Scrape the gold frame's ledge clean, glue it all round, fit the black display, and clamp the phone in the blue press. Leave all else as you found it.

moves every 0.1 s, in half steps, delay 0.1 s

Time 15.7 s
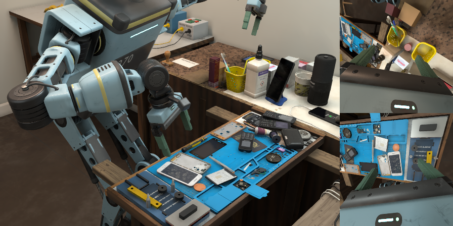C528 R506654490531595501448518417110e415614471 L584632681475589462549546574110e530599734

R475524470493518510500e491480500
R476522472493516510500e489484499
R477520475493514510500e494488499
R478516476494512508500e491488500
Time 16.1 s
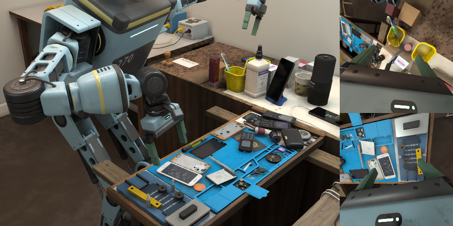C528 R500659484523597493437509423110e413611471 L584631681475589462549546574110e530599734

R477516478495512506500e488492501
R480514481496512505500e493490501
R481512484496510505500e491490500
R485508486496508505500e491494500 L500500500
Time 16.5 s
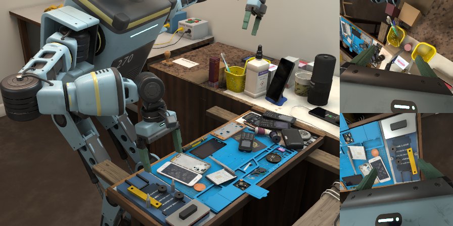C528 R496663480517598488430504429110e411609471 L584632681475589462549546574110e530599734

R487508489498506504500e497494501
R491508491498504504500
R494504495499504502500
R495502497
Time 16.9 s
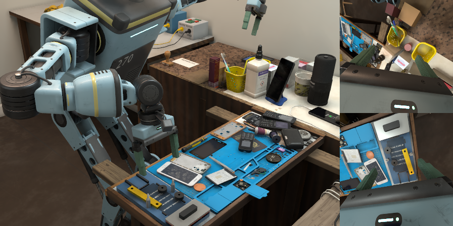C528 R493664477514598485427500432110e410607471 L584632681475589462549546574110e530599734

hold
hold
hold
R503502499499492502500
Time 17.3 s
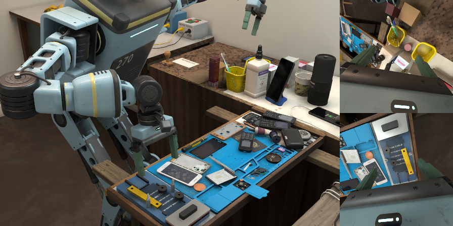C528 R493664477514598485426501433110e409607471 L584632681475589462549546574110e530599734

R505504498499482502493
R508506497500472500500
R510508498500460500486
R512510497500446500500
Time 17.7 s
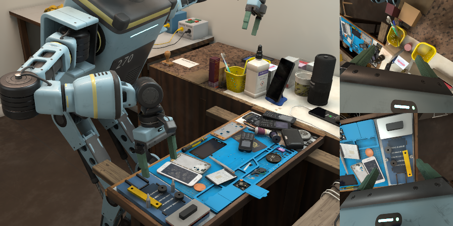C528 R494665477516598487438500422096e410608471 L584632681475589462549546574110e530599734

R517512497500438500492
R517512497500432500500
R517514497500428500491
R517514497499426502500e512496497
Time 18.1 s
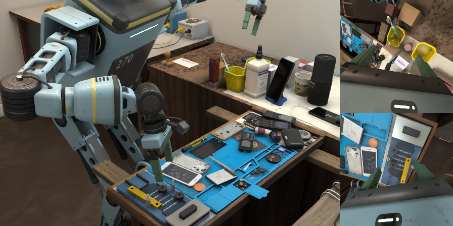C528 R497668476519598495480499402080e410608471 L584632681475589462549546574110e530599734

R517514497499424502492
R515512496500426500500
R515516496500426500491
R515514496500426500500
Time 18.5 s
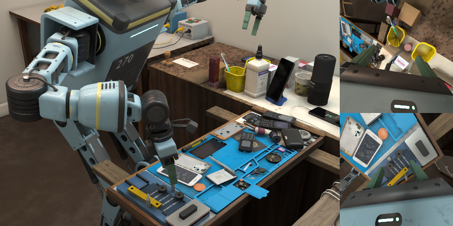C528 R501671475518598506535499406063e414609471 L584632681475589462549546574110e530599734

R513514495499426502492
R513514495499426502500
R513514495499426502492
R514514494500428500500
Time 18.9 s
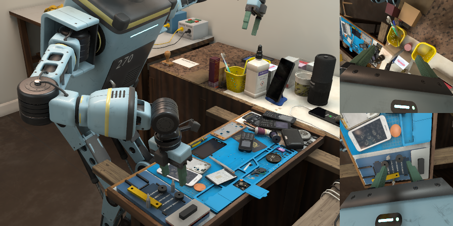C528 R504674474511598513579499438046e420611470 L584632681475589462549545574110e530599734

R512516495500432500495e533500501
R509516495500442500500e530502502
R509516495500454500500e528506502
R506522496499472502500
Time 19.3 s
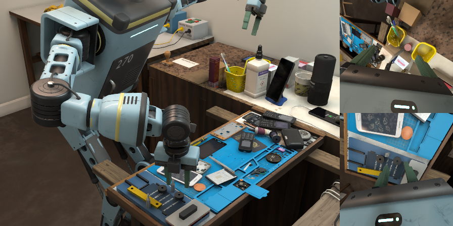C528 R506677473504598517598500480040e428612471 L584631681475589462549546574110e530599734

R503526499499486502500
R500516500500494500500
hold
hold
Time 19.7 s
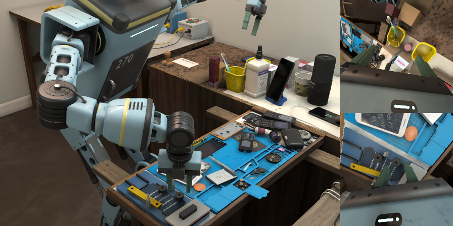C528 R507681473501599517600501491040e431614471 L584632681475589462549546574110e530599734

R500500500
R500504500
R499518502
R499534506
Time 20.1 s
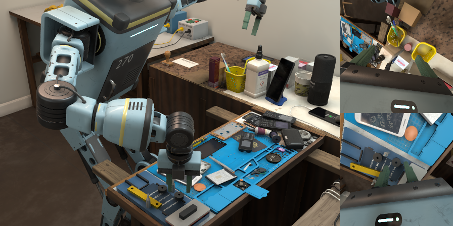C528 R507682473501599517600500490040e430614471 L584632681475589462549546574110e530599734

R499540506
R500534504
R501520503
hold
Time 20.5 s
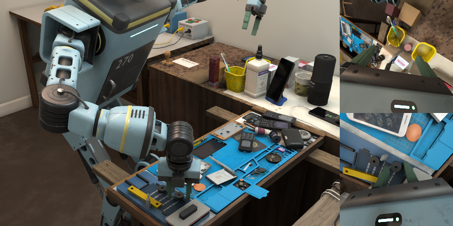C528 R507689474501599517600501490040e431617472 L584632681475589462549546574110e530599734

hold
R500500500500500500497
hold
hold
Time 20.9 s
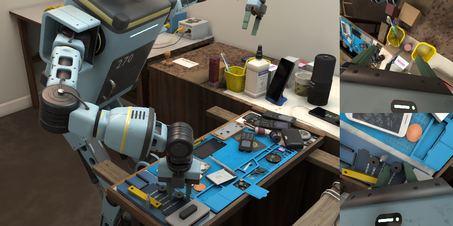C528 R507690474501599517600500490037e432617472 L584632681475589462549546574110e530599734

R499500502500500500497
hold
R500500500500500500497
hold
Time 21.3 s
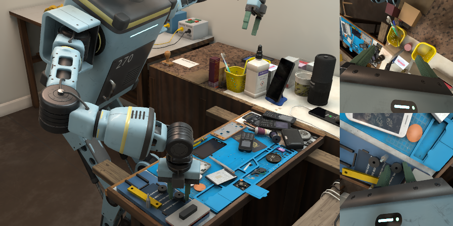C528 R507690475501599517600500490031e431617472 L584632681475589462549546574110e530599734

R500500500500500500497
hold
R498500499500500500497
hold
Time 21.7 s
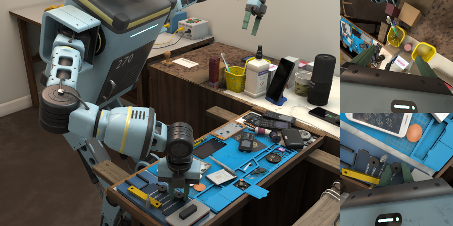C528 R507690475501599517600500491027e432617472 L584632681475589462549546574110e530599734

R498500499500500500497
hold
hold
R498480499500502500500
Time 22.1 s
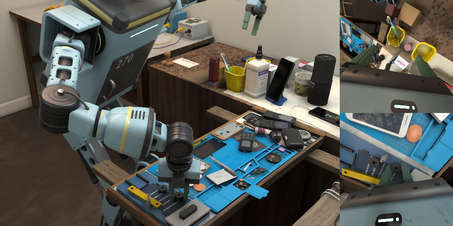C528 R507690475501598517600500491026e431617472 L584632681475589462549546574110e530599734

R498458499500504500500
R490440506500512500500
R476438517499520502500
R453456528499532502500
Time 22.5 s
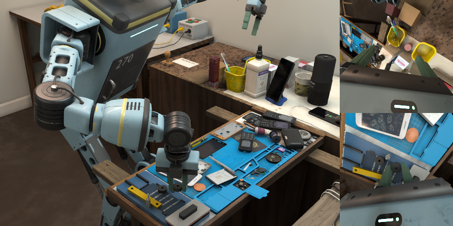C528 R505680475503599517599500484026e429614471 L584632681475589462549546574110e530599734

R431484542500542500500
R415498550500550500500
R408500555500554500500
R409504554500554500500
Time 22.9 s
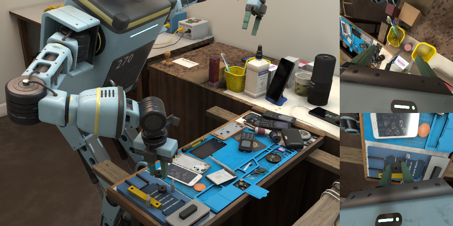C528 R490677484508599514589500454026e413611471 L584632681475589462549546574110e530599734

R418512549502550501500
R446538534502534501500
R474562516502516501500
R491560505
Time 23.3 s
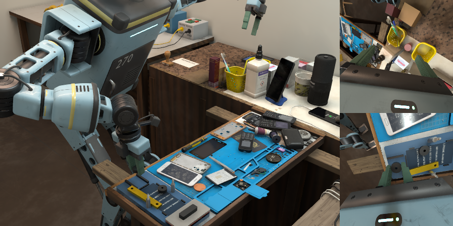C528 R476682493512599512571500429026e396608475 L584631681475589462549546574110e530599734

R498544499500502500509
R500522500
hold
hold
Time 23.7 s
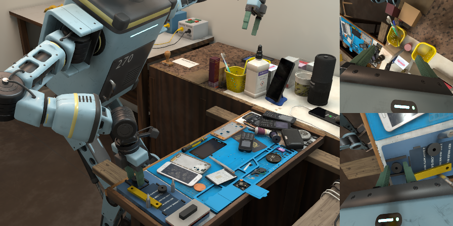C528 R475690493512599511570500428035e397610475 L584631681475589462549546574110e530599734

R500496500
R500482500
R501462498
R502446496501506498500
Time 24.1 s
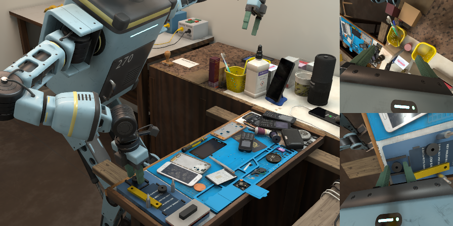C528 R475687494512599511570500428035e396610475 L584632681475589462549546574110e530599734

R503442495501514498500
R504458491500524496500
R506480487501532494500
R507492486501536494500
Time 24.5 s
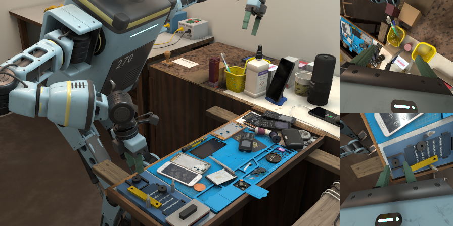C528 R476677492516598510560498420035e393607476 L584632681475589462549546574110e530599734

R505498485501538494497
R506500483499542493500
R507500481500546491497
R507500477501554489500
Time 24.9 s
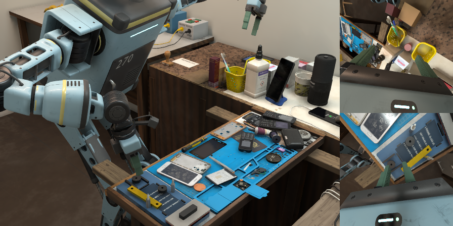C528 R477677489524597504533496406031e390606477 L584632681475589462549546574110e530599734

R510500471499564488500
R510500470499570488500
R509500469500572487497
R508500470500568487500
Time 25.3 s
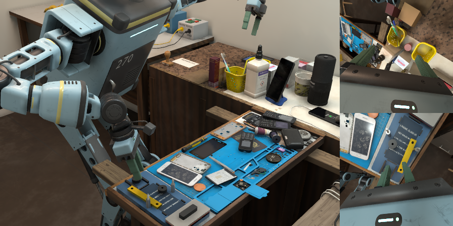C528 R479677482531595491486495401028e388605478 L584632681475589462549546574110e530599734

R507502472502564487500
R505506476501556489500
R503510479499544493500
R502520487500528496500
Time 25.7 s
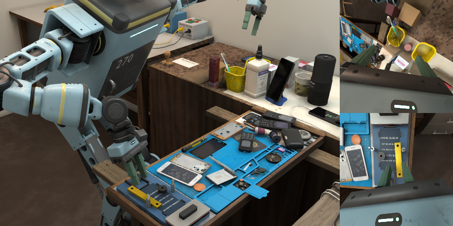C528 R480677477532592477445498417028e389606478 L584632681475589462549546574110e530599734

R501526494501514498500
R500518500
hold
hold
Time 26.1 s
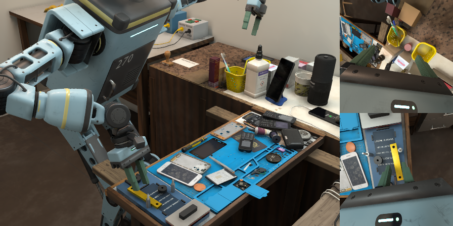C528 R480681476531591474437500422028e391607477 L584632681475589462549546574110e530599734

R498500499
R499504497
R505518494
R512532490
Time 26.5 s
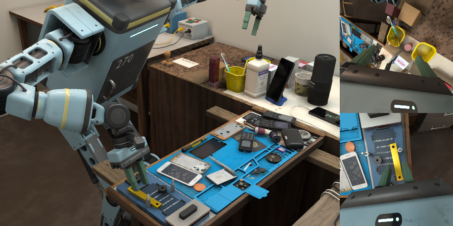C528 R480682475531591474437500422028e391607477 L584632681475589462549546574110e530599734

R512536490
R511530492
R507518495
hold
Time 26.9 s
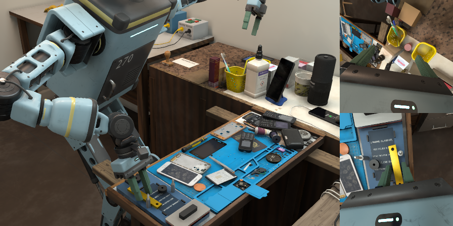C528 R483689473531592474437499422028e394611476 L584632681475589462549546574110e530599734

hold
R500498500500500500495
hold
R500500500498500499495
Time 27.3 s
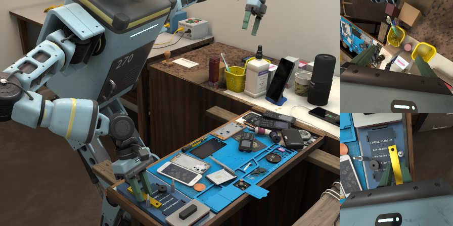C528 R483689473531592474437499422023e395611475 L584632681475589462549546574110e530599734

hold
R500500500500500500495
hold
hold
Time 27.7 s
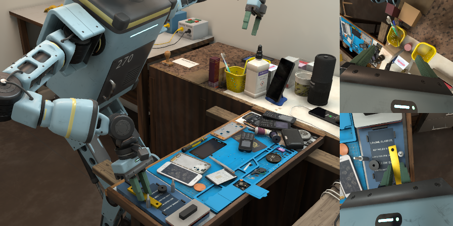C528 R483689473531591474437499422019e395611476 L584632681475589462549546574110e530599734

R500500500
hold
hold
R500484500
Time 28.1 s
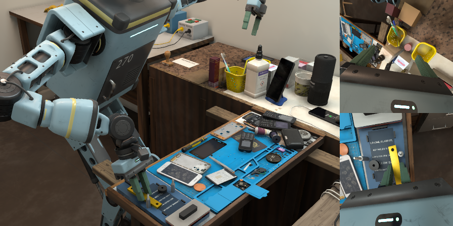C528 R483689473531591474437499422019e395611476 L584632681475589462549546574110e530599734

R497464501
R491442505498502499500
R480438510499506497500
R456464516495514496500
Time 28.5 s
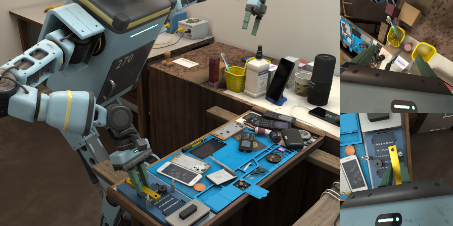C528 R481680474532591473436499423020e392608476 L584632681475589462549546574110e530599734

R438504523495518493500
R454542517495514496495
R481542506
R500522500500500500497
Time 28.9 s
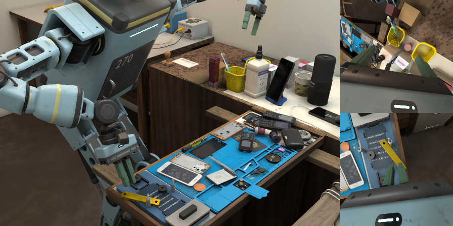C528 R472682478532589467429499430009e385604480 L584631681475589462549546574110e530599734

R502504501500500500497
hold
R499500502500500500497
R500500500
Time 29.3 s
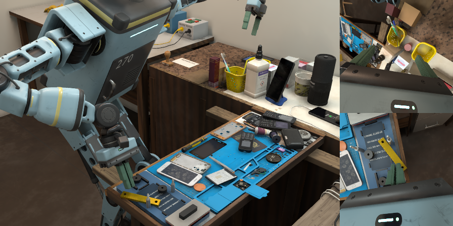C528 R472684478532589467429499430000e386605479 L584632681475589462549546574110e530599734

R501500498500500500538
R504500497503494499500
R504500495506488501529
R506500492509480500500
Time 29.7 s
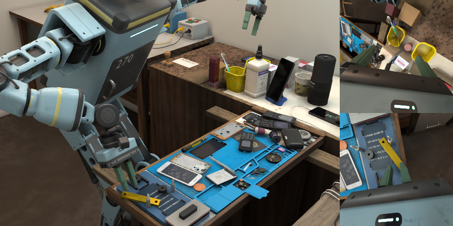C528 R472684477533589469431500428028e385605479 L584632681475589462549546574110e530599734

R511502487512472499500
R513502486516466499497
R514500485516464499495
R514498485514466498500
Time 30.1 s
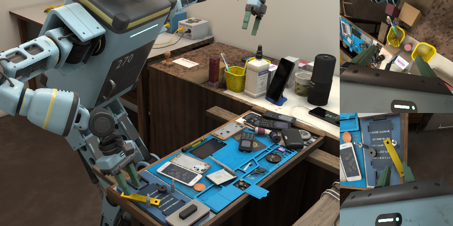C528 R475684475538591485448508415030e383603480 L584632681475589462549546574110e530599734

R511500487514470498500
R509500491512476499500
R506500496507484499500
R503500499503492499500
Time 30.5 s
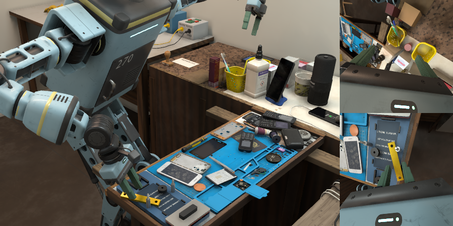C528 R477684472540592501466517408030e384603480 L584632681475589462549546574110e530599734

hold
hold
R504512500
R511524501
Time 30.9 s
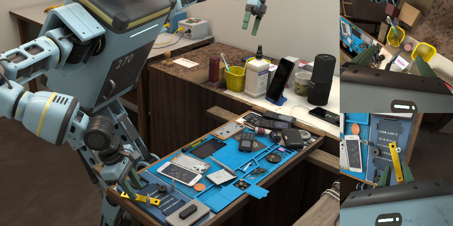C528 R477684472540591503468517407030e385603480 L584632681475589462549546574110e530599734

R511528501
R508522502
R504512500
hold
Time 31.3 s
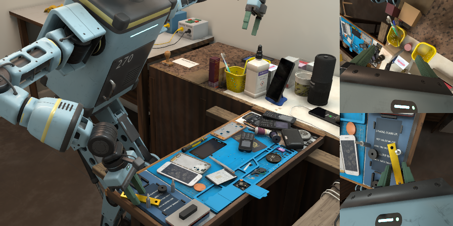C528 R479689472540592503467517407030e387606478 L584632681475589462549546574110e530599734

R502504501500500500494
hold
hold
R502504501500500500494
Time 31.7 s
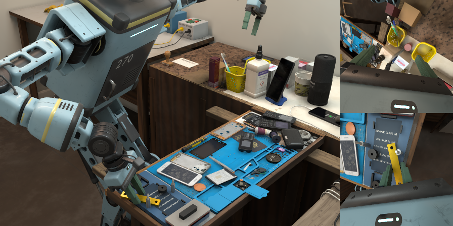C528 R479689472540592502467517407024e388606478 L584632681475589462549546574110e530599734

hold
R502502501502500501494
hold
R502502501501500498494
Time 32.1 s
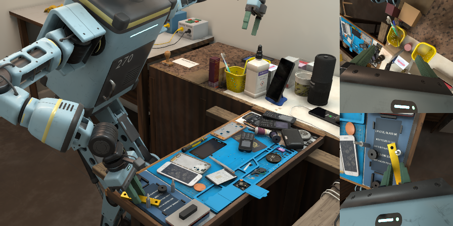C528 R479689472540592502467517407019e388606478 L584632681475589462549546574110e530599734

hold
hold
R498490508500500500500
R490480515497502501500
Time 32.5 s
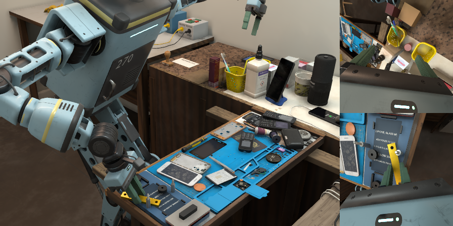C528 R479689472540592502467517407019e388606478 L584632681475589462549546574110e530599734

R473482518489506504500
R458492517483512507500
R463500516483522507500
R476502513486530506500
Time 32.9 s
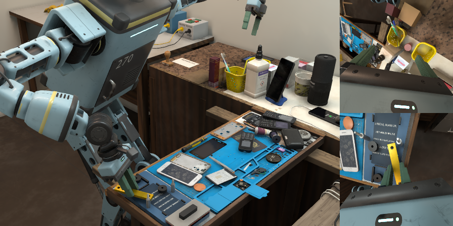C528 R474686475537593494462510408019e384603480 L584632681475589462549546574110e530599734

R489504508491538505500
R498506508496540503500
R501506507496536503500
R502508505496528503500
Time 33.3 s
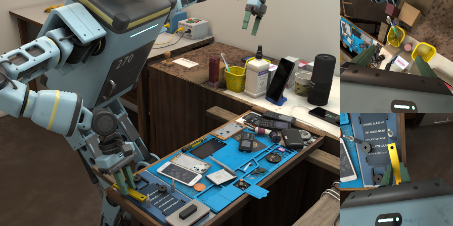C528 R471687478530593478437501422019e385604479 L584632681475589462549546574110e530599734

R501512503499516502500
R499514502500508500510
R500508500500504500509
hold
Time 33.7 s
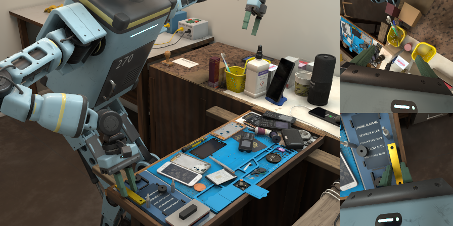C528 R471690478526593473429500430029e388607478 L584632681475589462549546574110e530599734

hold
R500498500
R500482500
R500462500500498500500
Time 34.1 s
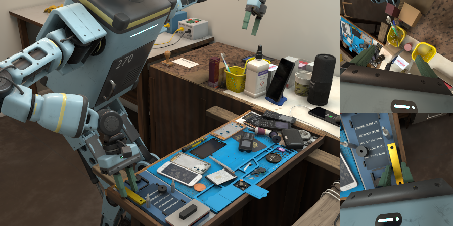C528 R471689478526593473429500430028e388607478 L584632681475589462549546574110e530599734

R504444500500494500500
R506438501499486502500
R513456502500476504500
R519480503500468504503
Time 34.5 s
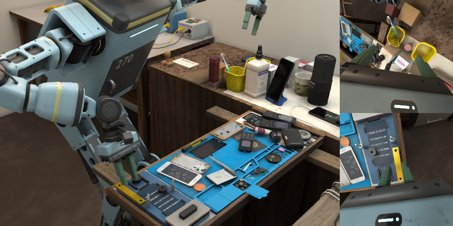C528 R472678479527593475434499425028e385603479 L584632681475589462549546574110e530599734

R523494502500462504500
R523500502502456505500
R528502502501448507500
R533500505500440509503
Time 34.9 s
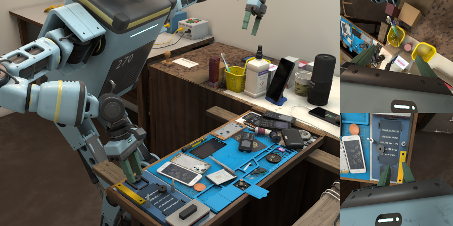C528 R477676479529594484459497409031e387604478 L584632681475589462549546574110e530599734

R535502506500432509500
R536502504500428509500
R536502504499426511500e548518483
R536500504499426511504
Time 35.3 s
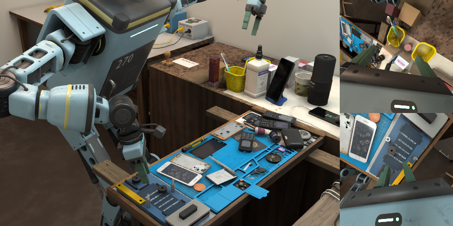C528 R485677480526596499508496400034e393609476 L584632681475589462549545574110e530599734

R534500503500430509500
R530504503500434509500
R526506502499444506500
R521508502499456506500
